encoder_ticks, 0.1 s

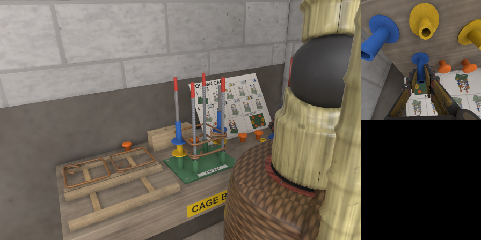R joints 77 16 77 51 71 24 -105, 288 -638 59, 47 -33 -82, 58 82 1, 20. Torso joints 223. Base. Camera -25 481 518, 58 -74 -35, -80 -60 -5
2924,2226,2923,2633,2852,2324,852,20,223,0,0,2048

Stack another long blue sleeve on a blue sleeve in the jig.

2925,2204,2908,2660,2832,2327,873,0,223,0,0,2048
